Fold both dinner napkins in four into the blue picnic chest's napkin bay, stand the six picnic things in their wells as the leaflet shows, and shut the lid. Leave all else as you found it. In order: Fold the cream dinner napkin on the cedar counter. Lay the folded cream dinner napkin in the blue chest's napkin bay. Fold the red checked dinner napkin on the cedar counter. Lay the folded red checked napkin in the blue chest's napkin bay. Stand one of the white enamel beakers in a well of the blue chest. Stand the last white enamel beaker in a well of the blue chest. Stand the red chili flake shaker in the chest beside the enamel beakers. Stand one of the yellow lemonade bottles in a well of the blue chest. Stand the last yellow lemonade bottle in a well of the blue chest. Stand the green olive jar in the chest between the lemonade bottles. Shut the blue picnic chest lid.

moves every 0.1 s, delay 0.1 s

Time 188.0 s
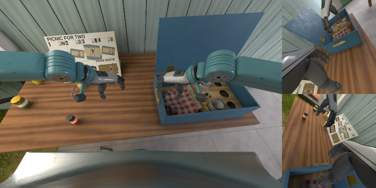C557 R528600317500600501418500557076t515502624i521592625m504592626e616550278 L466600317500600500418500442076t515499625i521408625m505408626e379534281 E500557

B504569491
B503567491
B503564491
B503561492
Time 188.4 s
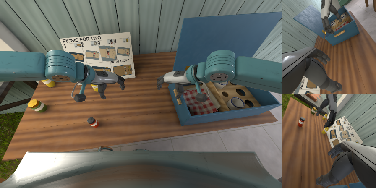C557 R529600317500600500418500557076t515502624i521592625m504592626e616550277 L466600317500600500418500442076t515499625i521408625m505408626e380534281 E500557

B503558492
B503555493
B503551493
B502546494
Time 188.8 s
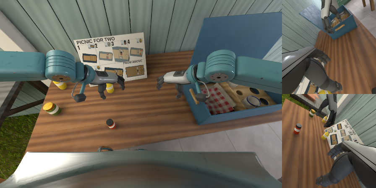C557 R529600317500600500418500557076t515502624i521592625m504592626e616550277 L466600317500600500418500442076t515499625i521408625m505408626e380534281 E500557

B502542494
B502538495
B501533496
B501527497
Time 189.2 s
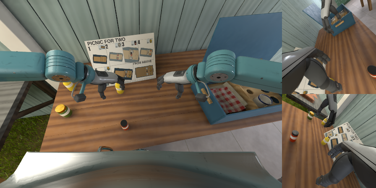C557 R529600317500600501418500557076t515502624i521592625m504592626e616550278 L466600317500600500418500442076t515499625i521408625m505408626e380534281 E500557

B501522497
B501517497
B500512498
B500506500
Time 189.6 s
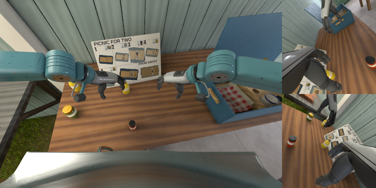C557 R529600317500600500418500557076t515502624i521592625m504592626e616550278 L466600317500600500418500442076t515499625i521408625m505408626e380534281 E500557

hold
hold
hold
hold
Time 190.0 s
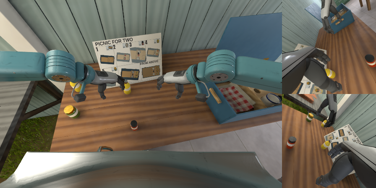C557 R528600317500600500418500557076t515502624i521592625m504592626e616550278 L466600317500600500418500442076t515499625i521408625m505408626e379534281 E500557

hold
R496502497500499500500t500505500i500495500m500496499 L492501504500499500500t500495500i500506500m500505500
R491505494500497500500 L483503508500497500500t500489500i500511500m500511500
R484509490500494500500m500495500 L469506514500495500500t500497500i500502500m500501499
